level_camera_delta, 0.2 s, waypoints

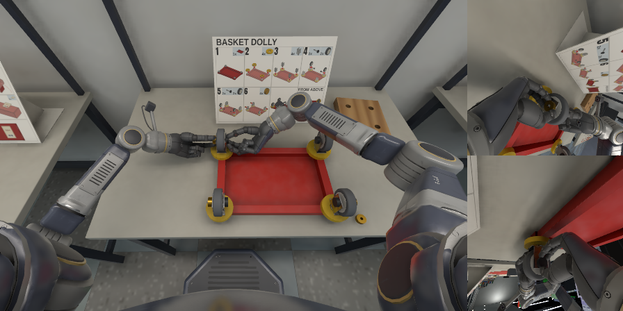R -10 511 390, -100 0 0, 0 91 -42, 16, tips 8 31 123, 25 61 125, 7 64 125, -10 43 56, -22 41 51. L -72 514 386, 100 1 0, 1 -88 -48, 16, tips 22 -29 124, 24 -63 126, 5 -57 124, -10 -42 56, -22 -41 51. Base. Head 0 57. Camera 598, 0 84 54, 100 0 0

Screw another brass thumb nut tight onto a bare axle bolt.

R498500498499500500487t500499500i500501500m500501500r501499501l501499501 L502497502502500499486t501501500i500499500m500499500r500501501l500500500 B500500500
